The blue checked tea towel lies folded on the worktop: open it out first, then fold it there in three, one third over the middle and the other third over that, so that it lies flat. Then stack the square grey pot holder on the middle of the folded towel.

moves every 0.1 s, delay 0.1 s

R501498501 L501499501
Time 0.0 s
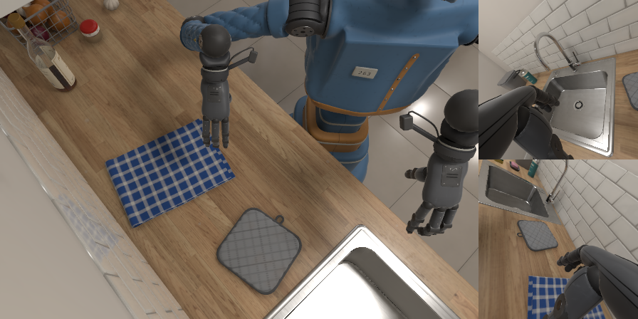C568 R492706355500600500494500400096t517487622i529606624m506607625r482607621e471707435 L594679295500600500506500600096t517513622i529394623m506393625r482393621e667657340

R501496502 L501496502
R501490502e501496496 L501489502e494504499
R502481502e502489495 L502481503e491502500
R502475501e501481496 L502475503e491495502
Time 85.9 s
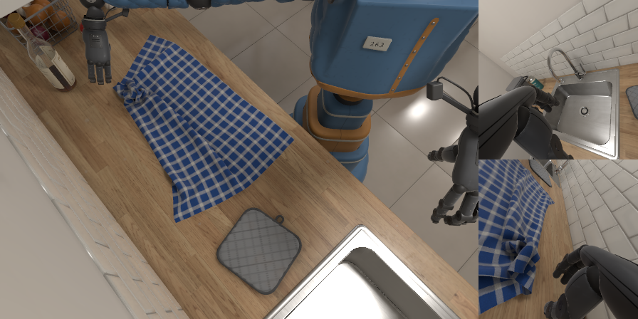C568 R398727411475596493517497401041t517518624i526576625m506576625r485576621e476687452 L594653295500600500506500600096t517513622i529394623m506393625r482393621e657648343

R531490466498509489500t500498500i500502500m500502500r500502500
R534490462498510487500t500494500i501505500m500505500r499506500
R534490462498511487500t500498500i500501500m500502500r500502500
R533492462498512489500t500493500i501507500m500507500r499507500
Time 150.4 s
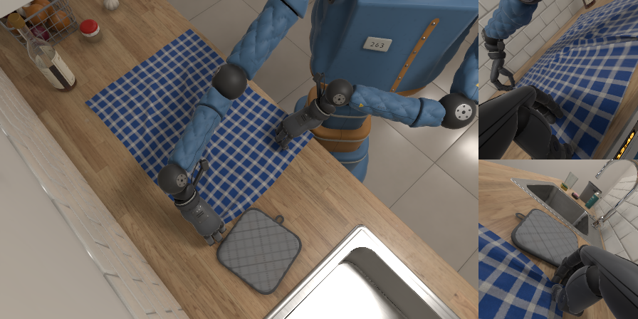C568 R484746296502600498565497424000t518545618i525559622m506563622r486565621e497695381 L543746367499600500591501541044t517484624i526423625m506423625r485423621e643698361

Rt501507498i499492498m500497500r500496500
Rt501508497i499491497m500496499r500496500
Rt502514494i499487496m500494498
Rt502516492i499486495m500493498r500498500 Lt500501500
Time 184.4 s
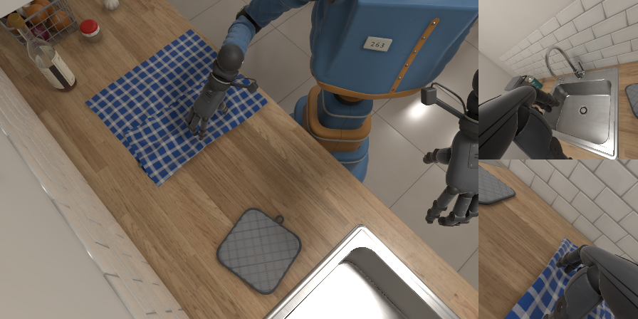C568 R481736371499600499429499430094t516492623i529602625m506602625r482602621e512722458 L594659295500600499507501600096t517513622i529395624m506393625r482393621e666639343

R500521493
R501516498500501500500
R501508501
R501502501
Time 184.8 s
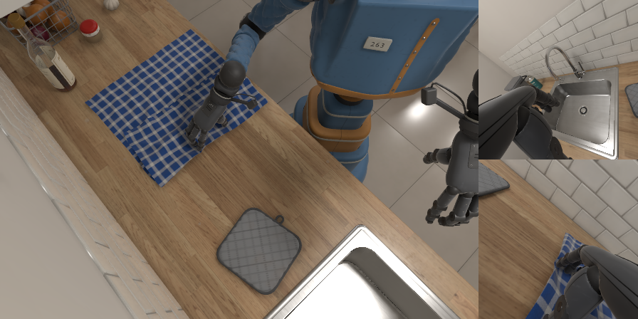C568 R481745367499600499425498434094t516492623i529602625m506602625r482602621e515725455 L594659295500600499507501600096t517513622i529395624m506393625r482393621e667639343

hold
hold
R507500495
R512501488t501500500
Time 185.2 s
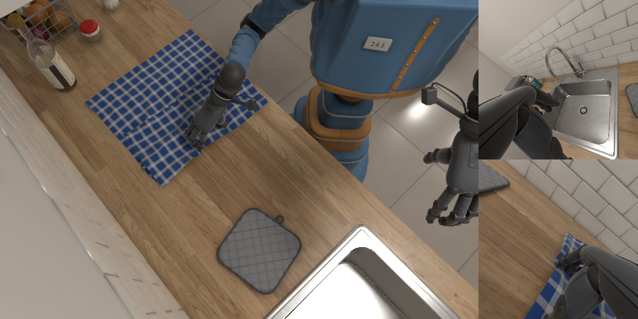C568 R481746366499600499425498434094t516492623i529602625m506602625r482602621e515725455 L594659295500600499507501600096t517513622i529395624m506393625r482393621e666639343

R516500484m500499500
R517497484
R512482490
R504465500500499500500t500504501i500498500m500497500r500498500
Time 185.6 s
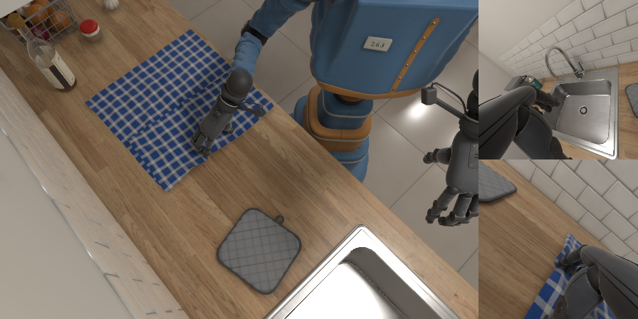C568 R486746360499600499425499434094t517491623i529602625m506602624r482602621e516727449 L594659295500600499507501600096t517513622i529395624m506393625r482393621e666639343

R498463514499494500500t500507502m500498501r501494500
R494472526500489500500t500515502i500494501m500497500
R491482537500485500500t500505500i500497500m500495500r500498500
R489488544500483500500i499494500m500493500r500496500
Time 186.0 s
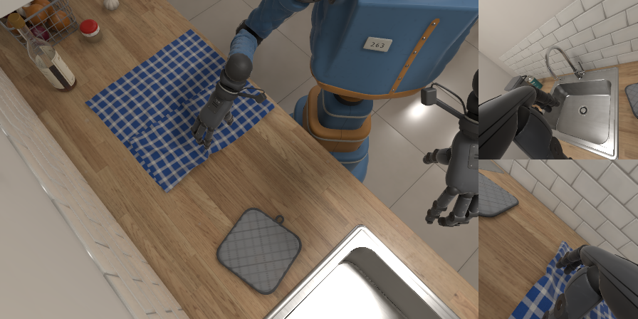C568 R486733365499600499431498428084t517499625i528599625m506600625r483597621e511724450 L594659295500600499507501600096t517513622i529395624m506393625r482393621e666639343

R488492547500482500500t500499499i500497499m500495500
R489492546500481500500t500502500i500496500m500494500r501494500
R489492546500481500500t500504500i500497500m500495500
R488492546500482500500t500506500i499493500m500493500r501494500
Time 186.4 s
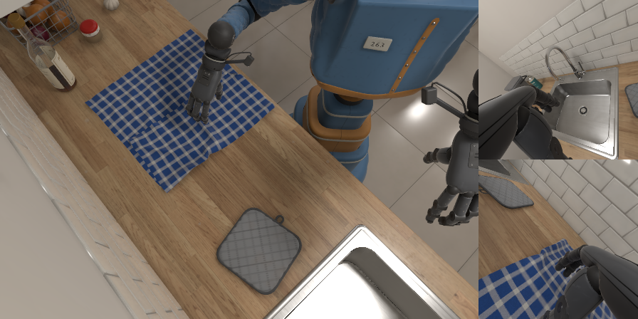C568 R480729384499600498453498412074t517501624i528593625m506592625r483593621e514716472 L594659295500600499507501600096t517513622i529395624m506393625r482393621e667639343

R488492546500482500500t500510500i499490500r501490500
R489493547500481500500t500510500i499490500m500493500r501494500e511479526
R489495546500481500500t500509500i499491500r500495500e509482520
R489498546500481500500t500502500i500496500m500495500r500495500e507486515
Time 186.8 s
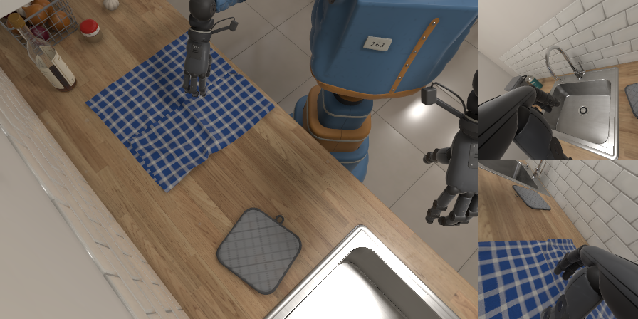C568 R475726404499600498479498402056t517511624i527582625m506585625r484583621e520705487 L594659295500600499507501600096t517513622i529395624m506393625r482393621e666639343

R489501545501481500500t500502500i500497500m500495500e505497505
R490504544501481500500t500503499i500496499m500498499r500496500e502499501
R490506544500481500500t501515498i499491499m500496499e498493504
R489508545500481500500t500501500i500499500m500499500
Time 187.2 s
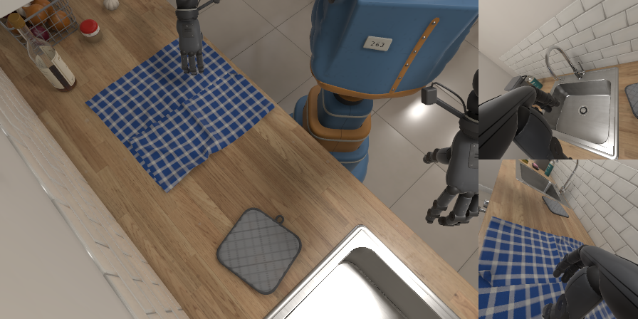C568 R470727424500600498507498400045t517516624i526576625m506579625r485578621e522702491 L594659295500600499507501600096t517513622i529395624m506393625r482393621e666639343

R489509544501481500500i500503500
R490510544501481500500
R490510544501481501500
R489509544500481501500i500501500
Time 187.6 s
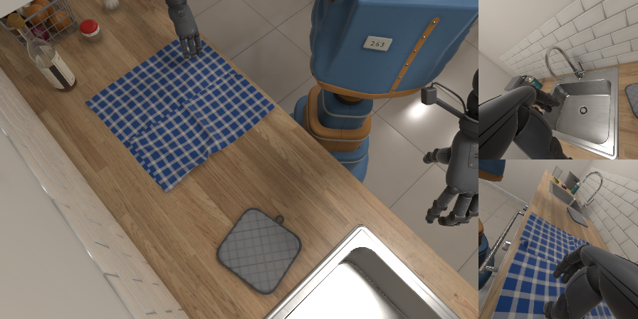C568 R465731443501600498535498406042t517518624i526576624m506577624r485577621e520697494 L594659295500600499507501600096t517513622i529395624m506393625r482393621e667639343

R490509543500482500500
R491509541501483500500e484482503
R493507532501486501500e487484503
R495504522501490501500
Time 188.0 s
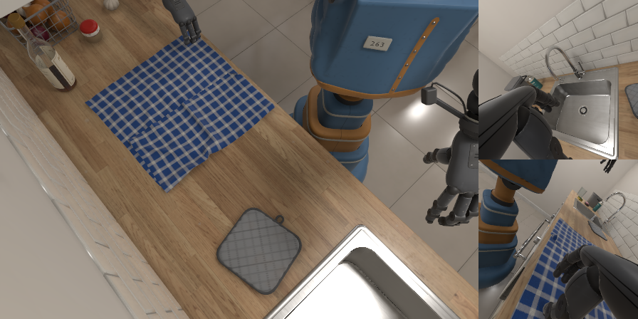C568 R460736461502600498559497419044t517517624i526577624m506578624r485577621e514690495 L594659295500600499507501600096t517513622i529395624m506393625r482393621e667639343

R498501511
hold
hold
R501499501500500500500
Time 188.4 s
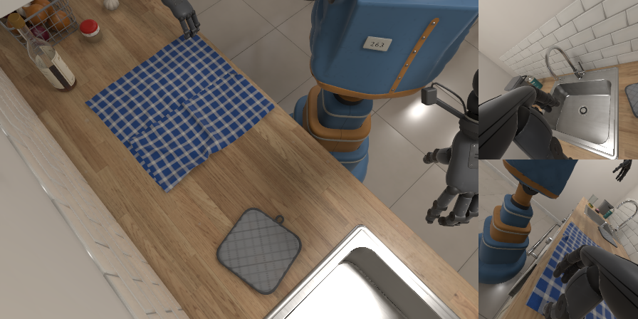C568 R458737467501600499566498425044t517517624i526577624m506578624r485577621e512688495 L594659295500600499507501600096t517513622i529395624m506393625r482393621e667639343

hold
hold
hold
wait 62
R502498499t500501500r500499500
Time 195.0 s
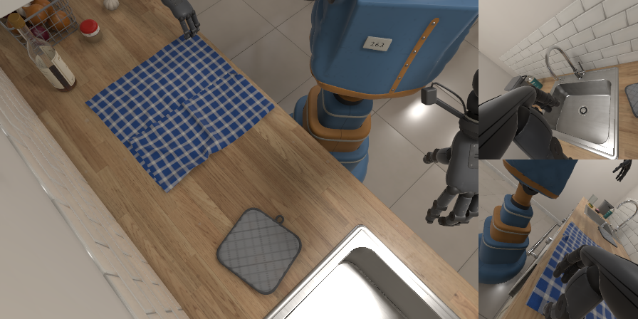C568 R458737467501600499566498425044t517517624i526577624m506578624r485577621e512688495 L594659295500600499507501600096t517513622i529395624m506393625r482393621e667639343

R509497492t500503500i500499500
R516495484t500509499i500496500m500498500r500496500
R524493474t500503500m500495500
R530491466t500504500i500496500m500495500r501494500
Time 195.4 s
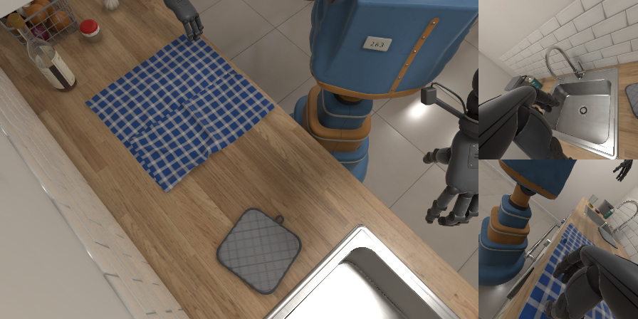C568 R463736462501600499566498425037t517522623i526574624m506576624r485575621e514689496 L594659295500600499507501600096t517513622i529395624m506393625r482393621e667639343

R534491462i500496500m500495500
R535492461t500504500i500496500m500495500r500495500
R535495461i500496500m500495500
R535497462t500507499m500498500r500496500
